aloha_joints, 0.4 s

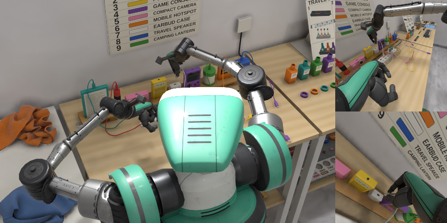R joints 110 27 -110 52 80 -54 30, 749 -246 129, 0 -17 -99, 100 0 0, 0, tips 15 37 125, 16 55 126, 6 45 63, -10 42 56, -22 42 51. L joints 86 46 -73 113 96 -52 35, 442 -31 170, -38 -44 -81, -77 64 2, 11, tips 17 -28 107, 18 -65 108, 7 -43 74, -10 -40 66, -22 -39 60. Torso joints 200. Base. Camera -658 431 1324, 67 -31 -67, -41 -91 1
[1.507, 0.804, -1.276, 1.972, 1.675, -0.916, 0.607, 0.11, 0.017, -0.028, 0.107, 0.018, -0.065, 0.108, 0.007, -0.043, 0.074, -0.010, -0.040, 0.066, -0.022, -0.039, 0.060, 1.924, 0.471, -1.911, 0.915, 1.390, -0.950, 0.521, 0.00, 0.015, 0.037, 0.125, 0.016, 0.055, 0.126, 0.006, 0.045, 0.063, -0.010, 0.042, 0.056, -0.022, 0.042, 0.051, 0.200, 0.000, 0.000, 0.000]

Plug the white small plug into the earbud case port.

[1.537, 0.808, -1.302, 1.992, 1.656, -0.895, 0.613, 0.11, 0.017, -0.029, 0.107, 0.018, -0.065, 0.107, 0.007, -0.043, 0.074, -0.010, -0.040, 0.065, -0.021, -0.039, 0.060, 1.919, 0.470, -1.912, 0.917, 1.382, -0.940, 0.528, 0.00, 0.016, 0.049, 0.121, 0.018, 0.043, 0.122, 0.006, 0.045, 0.063, -0.010, 0.043, 0.056, -0.021, 0.041, 0.051, 0.199, 0.000, 0.000, 0.000]
